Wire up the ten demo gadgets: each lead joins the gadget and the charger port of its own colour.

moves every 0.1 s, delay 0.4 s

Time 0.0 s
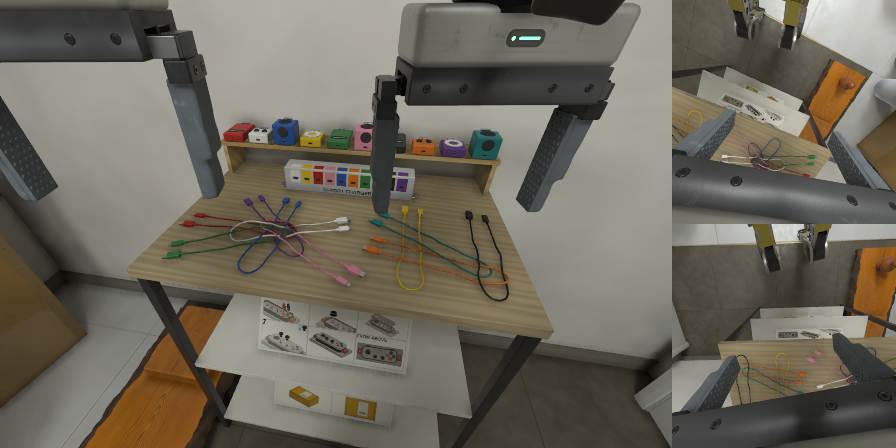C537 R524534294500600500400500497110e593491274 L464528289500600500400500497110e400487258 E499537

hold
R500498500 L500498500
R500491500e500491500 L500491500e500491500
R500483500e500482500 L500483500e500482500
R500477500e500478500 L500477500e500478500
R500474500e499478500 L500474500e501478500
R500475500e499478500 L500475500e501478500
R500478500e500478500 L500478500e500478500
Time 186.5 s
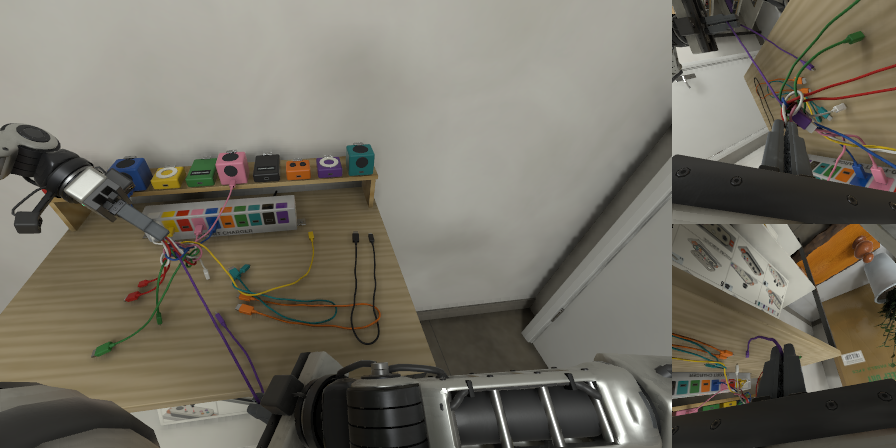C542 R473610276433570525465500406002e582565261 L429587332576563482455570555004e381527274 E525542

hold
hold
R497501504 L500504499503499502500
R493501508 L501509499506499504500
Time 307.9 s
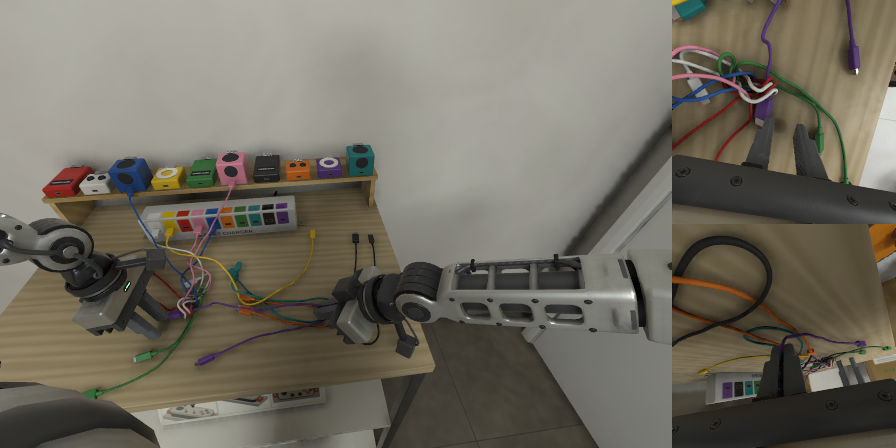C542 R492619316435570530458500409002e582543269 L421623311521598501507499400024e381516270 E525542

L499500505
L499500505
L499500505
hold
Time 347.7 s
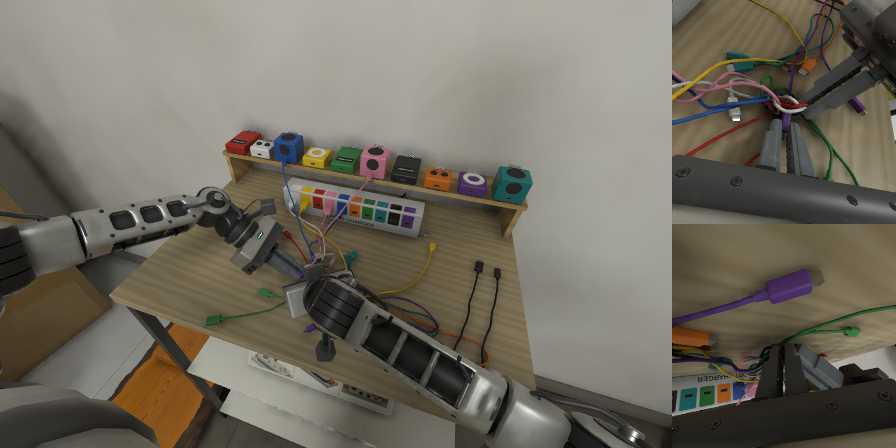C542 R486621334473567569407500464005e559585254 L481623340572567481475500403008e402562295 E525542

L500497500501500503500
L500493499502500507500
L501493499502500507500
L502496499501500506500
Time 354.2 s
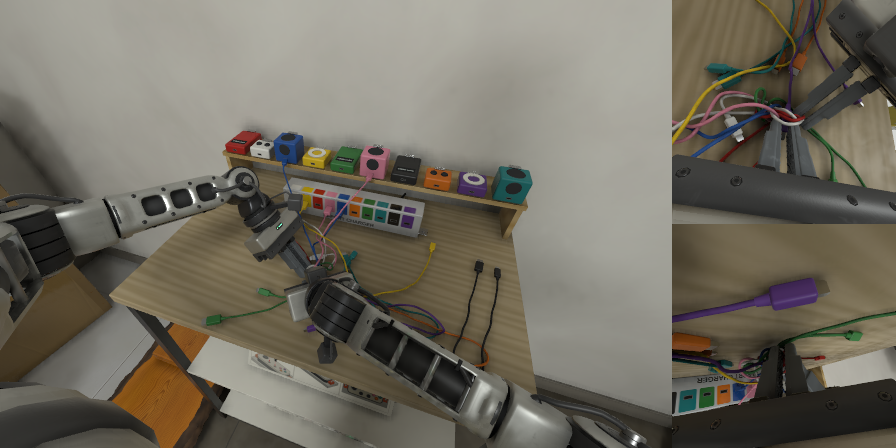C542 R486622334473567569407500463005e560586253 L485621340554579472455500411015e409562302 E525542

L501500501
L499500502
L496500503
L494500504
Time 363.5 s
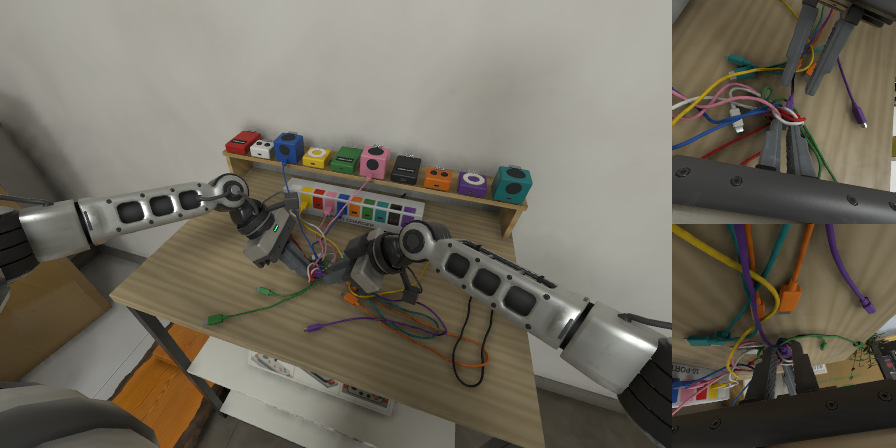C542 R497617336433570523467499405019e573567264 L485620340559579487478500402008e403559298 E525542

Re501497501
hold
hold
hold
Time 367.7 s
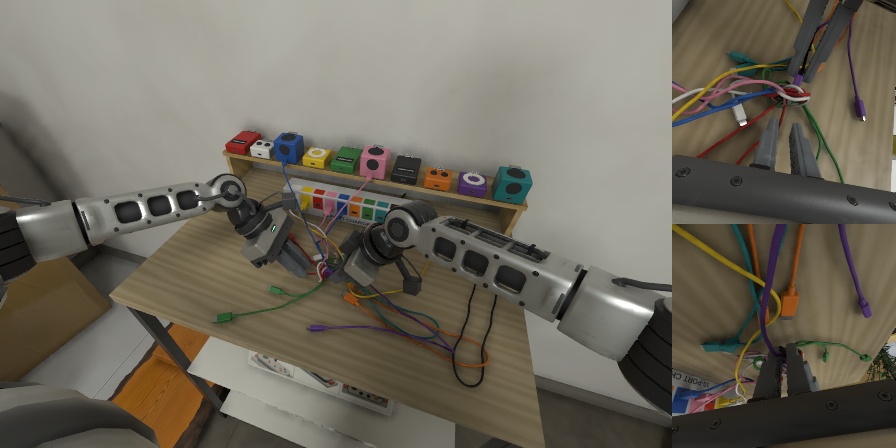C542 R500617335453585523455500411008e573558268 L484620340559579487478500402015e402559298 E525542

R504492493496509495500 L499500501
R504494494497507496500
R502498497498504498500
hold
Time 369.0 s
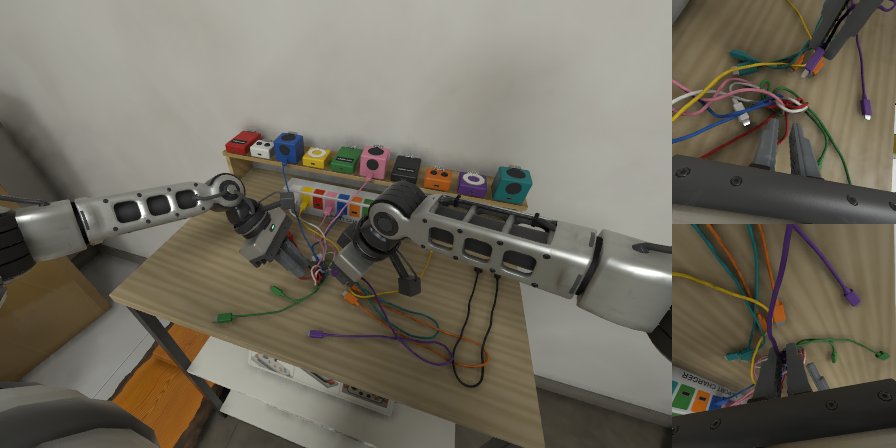C542 R504612329471592526439503421008e576549270 L483620340559580486478500402015e402558298 E525542

R494501476527491491500 L496492502504505509500
R493502477528491491500 L496493502504505510500
R492503477528491491500 L496493502503505510500
R490503478526492492500e487521498 L497494502503505509500
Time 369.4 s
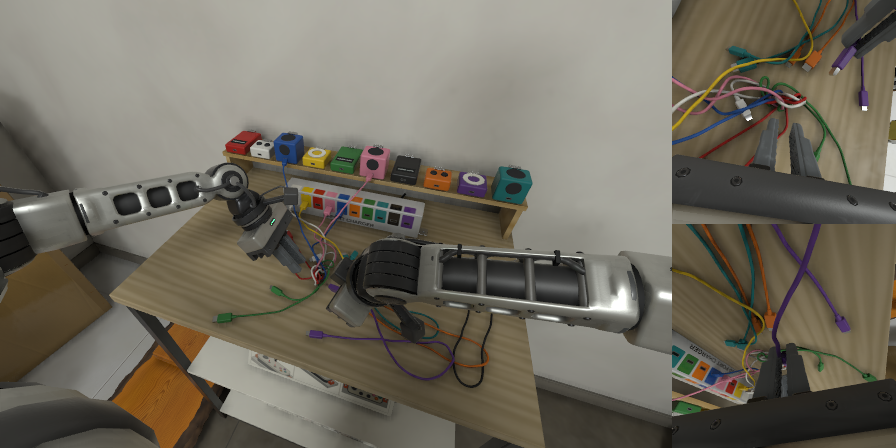C542 R503612318477581554450537422008e582548268 L481617341549586487473501404015e403556300 E525542

R490503480522494493500 L498494502504505509500
R492503485516495494500 L498494502504505509500
R494504489511497496500 L497494502503505510500
R497510492 L497494502503505510500
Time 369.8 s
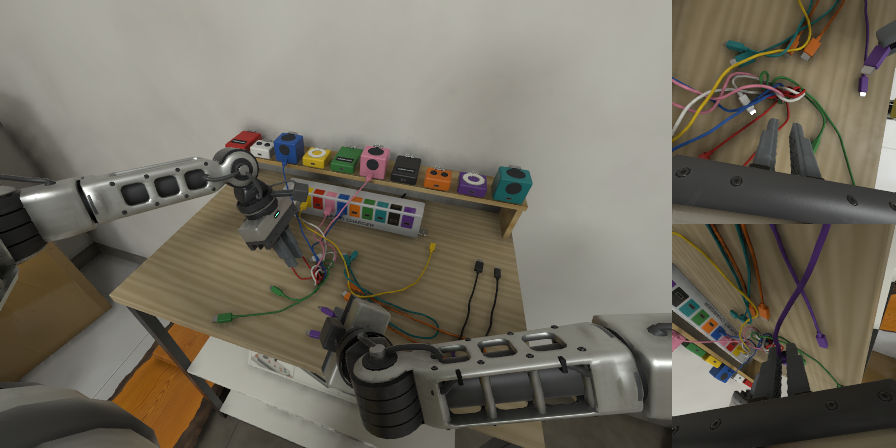C542 R499613308478557579466571439008e579557266 L480614342535593489465502406015e405555302 E525542

R500516493 L498493503503505509500
R501515496 L498493503503504508500
R501511499500499500500 L499494502503503507500
R501507500 L499496502502503506500
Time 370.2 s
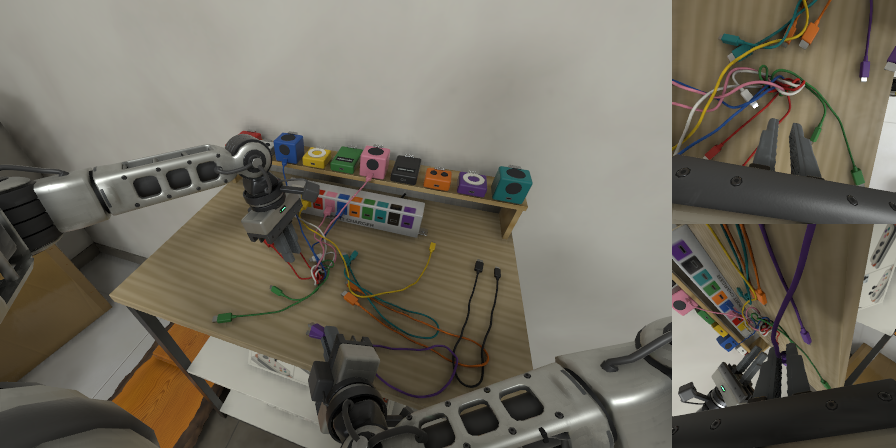C542 R497616302477544587473583451008e575563265 L478611343521598492458501409015e409554305 E525542

R500505500500500500500 L499497501501502504500
R500503500 L500498501
hold
hold
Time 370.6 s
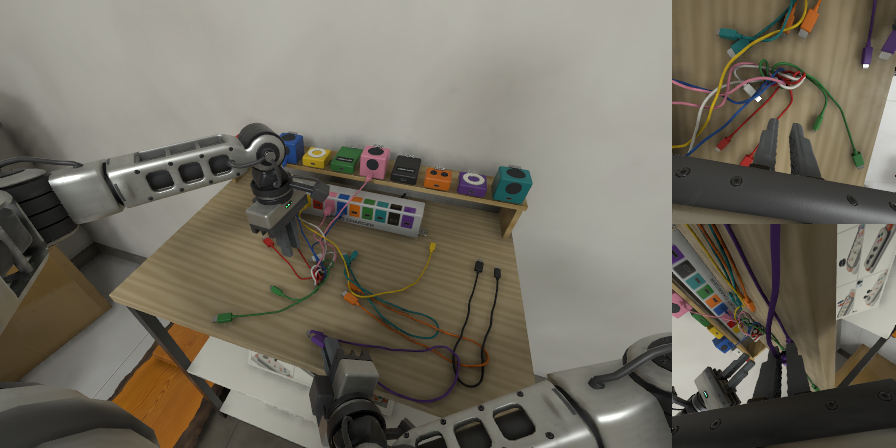C542 R497621301476544587473583451008e575566264 L478608344509599495453500412015e412553308 E525542

R500500500500500500511
R500499500
R500499500
R500499500
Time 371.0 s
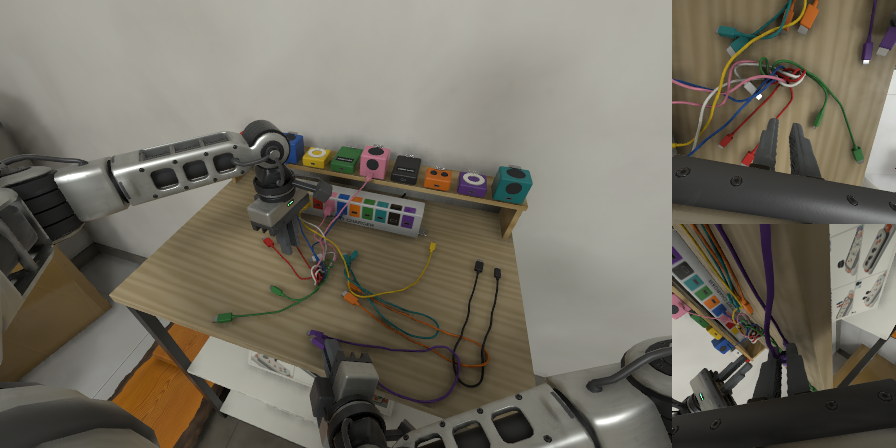C542 R497622301477544587473583451008e575567264 L478608344508600495452500412015e412553308 E525542

R501497497
R502494493e501496502
R503490488
R504487485499500501500
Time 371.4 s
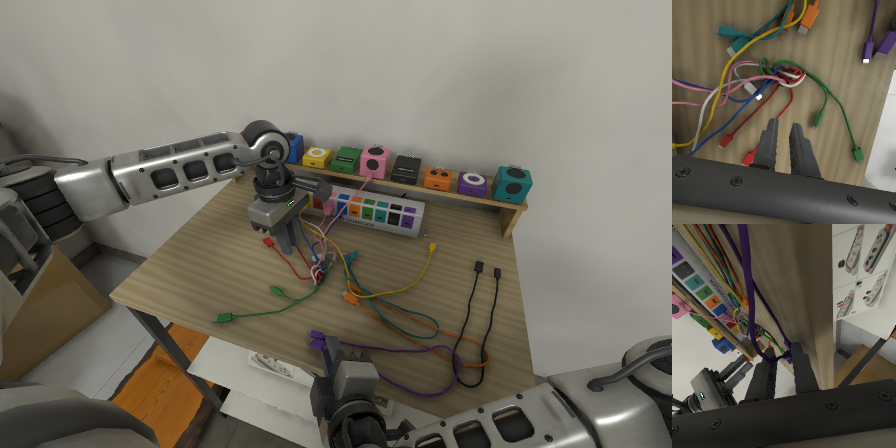C542 R497621301477544587473583451019e575567264 L478608344508600495453500412015e412553308 E525542

R504487488495503503500
R502488494489505506500
R502488496482508510500
R502487496478509512500e513491498
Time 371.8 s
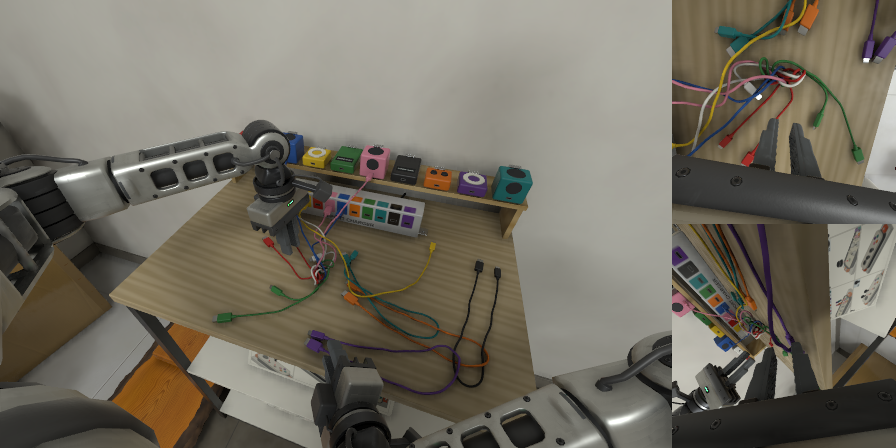C542 R499617296476545586473582450019e577565264 L478608344508600495453500412015e412553308 E525542

R502488496479509512500e512490499
R501489496482508510500
R501491497486506508500
R501493498491504505500
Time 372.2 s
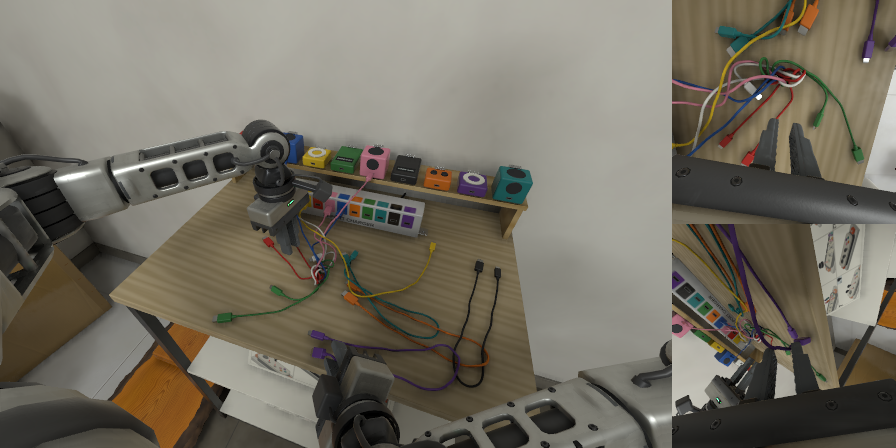C542 R500612294478561576457564436019e581563263 L478608344508600495453500412015e412553308 E525542

R501497499495502502500
R500499499
hold
hold
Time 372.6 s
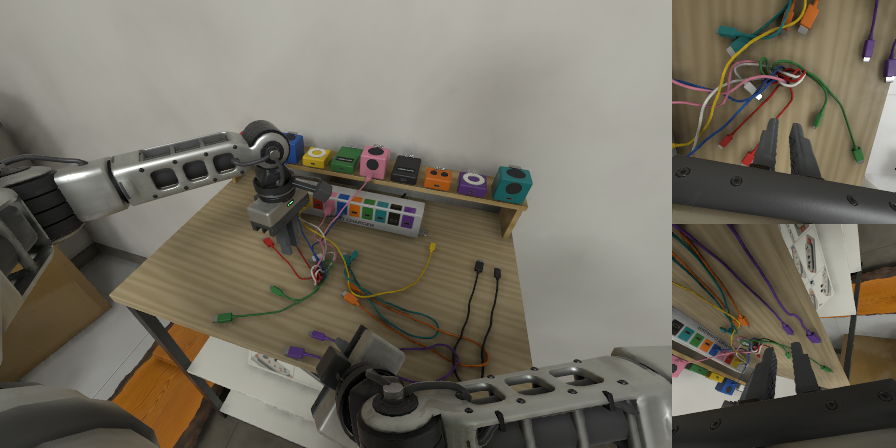C542 R500608293476574564444543429019e585560262 L478608344508600495453500412015e412553308 E525542

R511493501497503501500
R523486501493507501500
R537481501488510501500
R546479500484513502500e535476485
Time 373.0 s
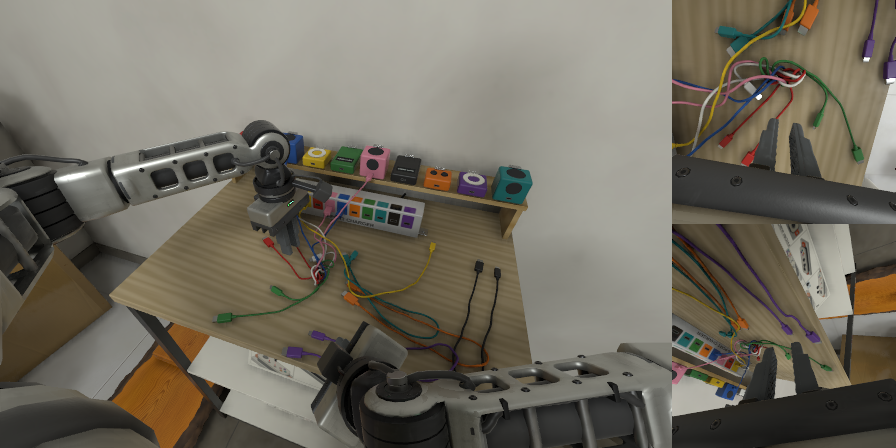C542 R500607293476575562444542429019e585560262 L478608344508600495453500412015e412553308 E525542

R551478498483514502500e537474480
R552479496484513501500e535476476
R553481495485512501500e533478472
R553483494486512501500
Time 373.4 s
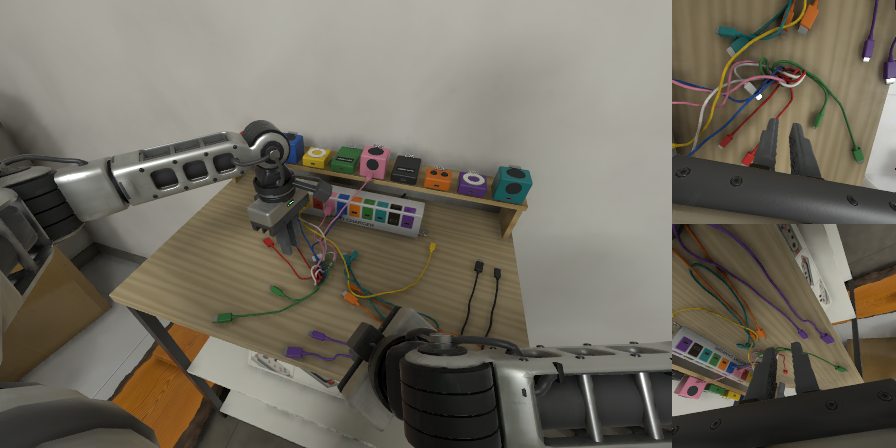C542 R515600293483584552433529432019e596553258 L478608344508600495453500412015e412553308 E525542

R553484494487511501500 L500500500
R553484493488510501500
R553484493490509501500
R552486492491507501500
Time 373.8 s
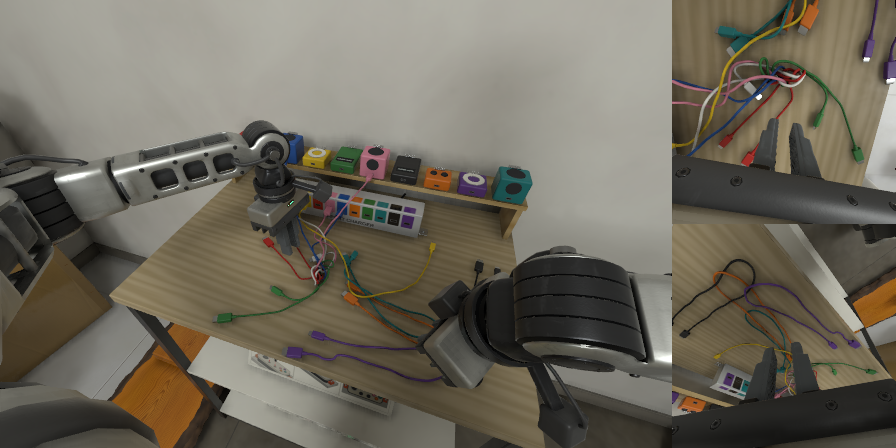C542 R538591291489593535420513441019e611543246 L478608344508600495453500412015e412553308 E525542

R547488493493506500500
R541490494494505500500
R530492496496503500500
R520495497
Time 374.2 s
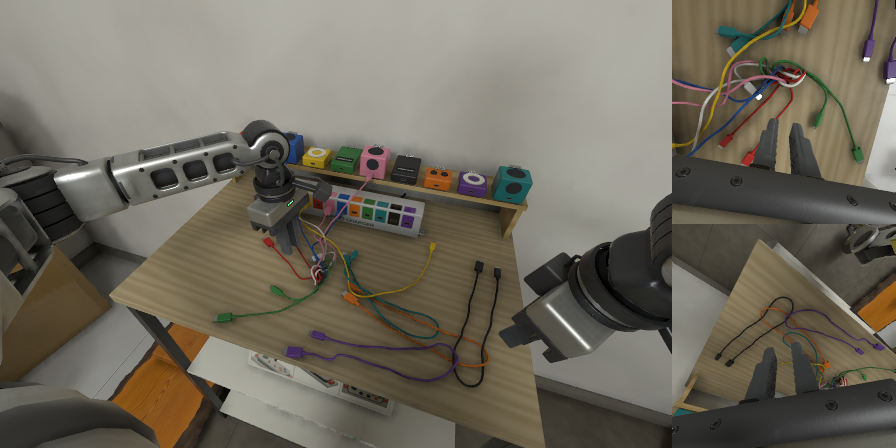C542 R561584288491597521413503451019e621538230 L478608344508600495453500412015e412553308 E525542

R510498499
R503499500
hold
hold
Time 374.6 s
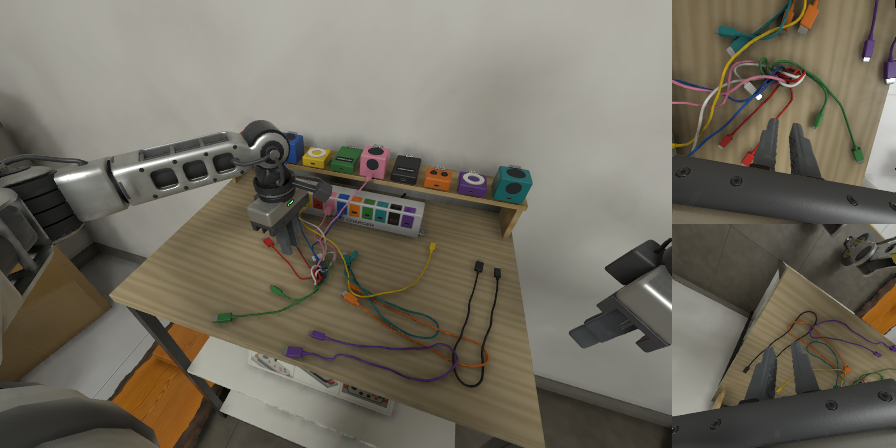C542 R574581286491598516411499455019e624536221 L478608344508600495453500412015e412553308 E525542

L496497504502502503514
L492495509504505506500
L489492515506507509500
L485490518508509512500
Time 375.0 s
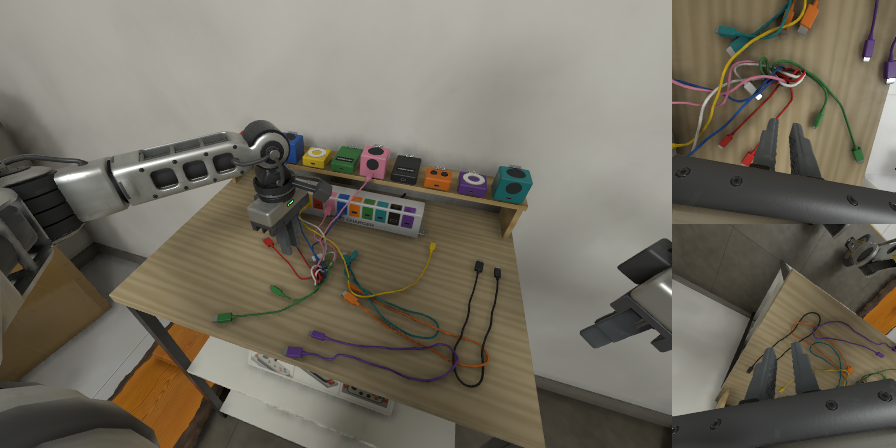C542 R575581286492598516411500455019e624536221 L478608344508600495453500412015e412553308 E525542

L484489520509510513500
L484489520510510513500
L484489520510510513500
L485488520511510512500
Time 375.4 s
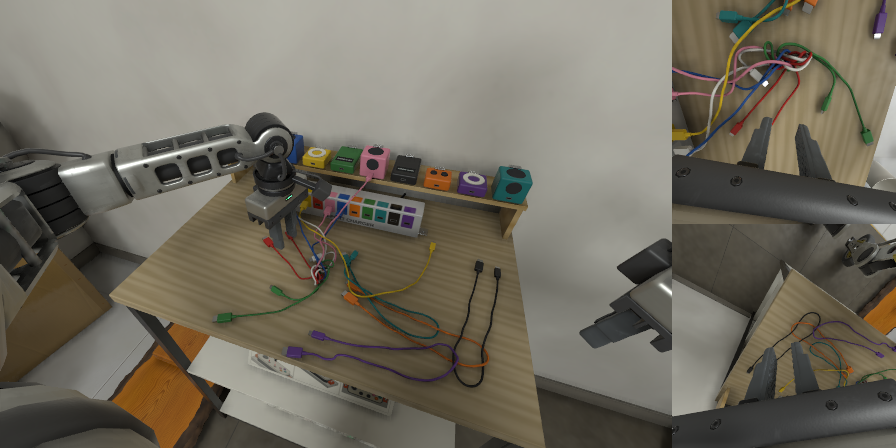C542 R575581286492598516411500455019e624536221 L473605350495600504444500417029e414551310 E525542

L485490520511510512500
L486493520511510511500
L488503517510508509500
L491512513508506507500
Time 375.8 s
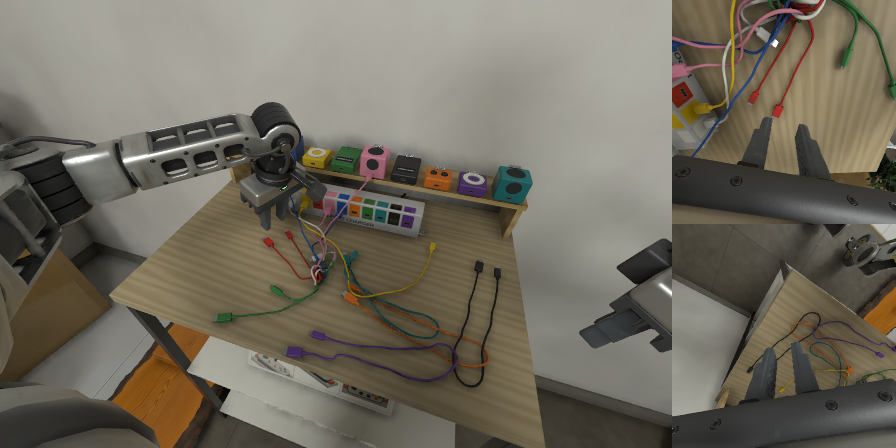C542 R575581286492598516411500455019e624536221 L466600359478595520432500427029e415549312 E525542

L494517508504503504500
L498516503
L500509501
L500503500
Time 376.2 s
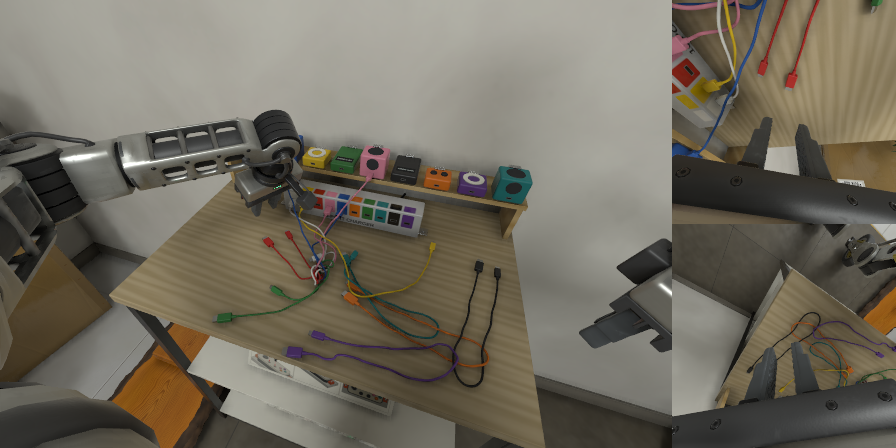C542 R575581286492598516411500455019e624536221 L461600366469588537424500436029e415548311 E525542

hold
hold
L500508498
L501517497500499500500
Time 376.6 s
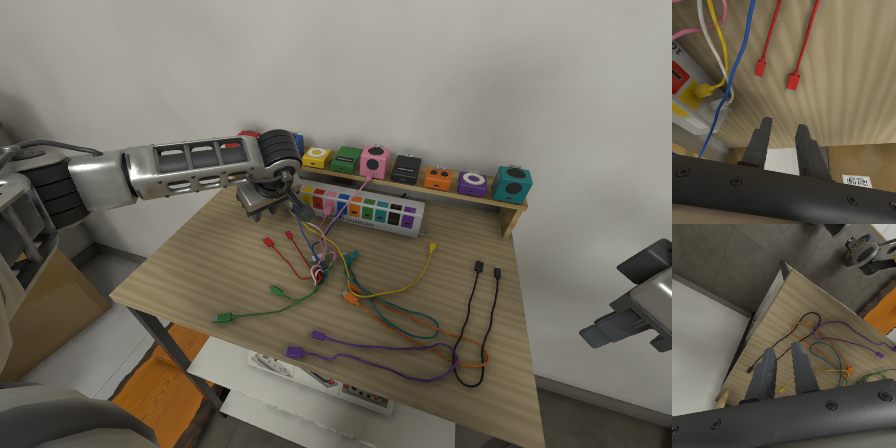C542 R575581286492598516411500455019e624536221 L460605367468587538423500436029e415550311 E525542

L501527497500498500500
L500531498500497500500
L500531498
L500527499
L500520500
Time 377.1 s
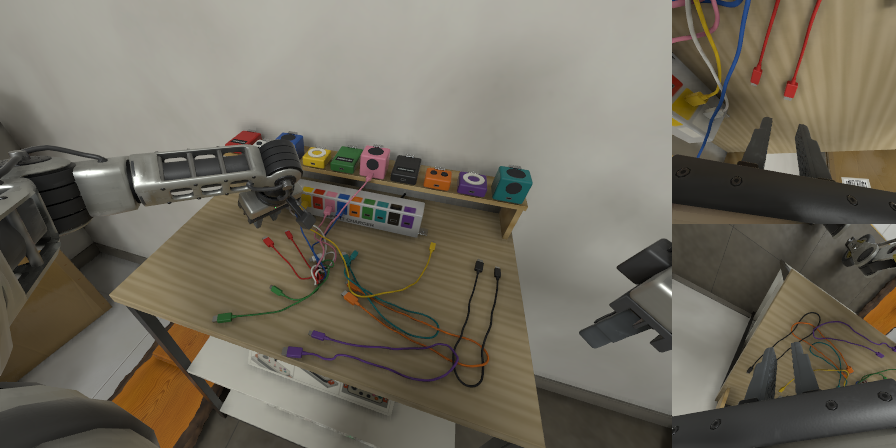C542 R575581286492598516411500455019e624536221 L461611366468587537424500435029e416552311 E525542

L500513500
L500506500
hold
hold
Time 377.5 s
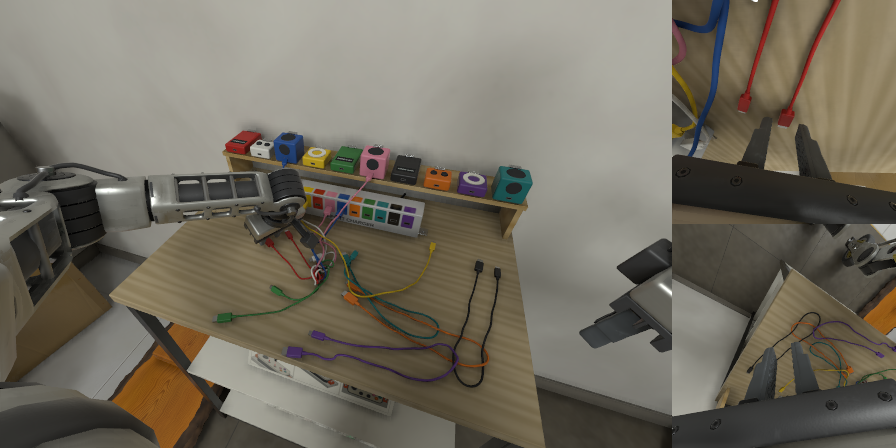C542 R575581286492598516411500455019e624536221 L460623365467587537425500434029e418557310 E525542

L500500500500500500471
hold
hold
hold
hold
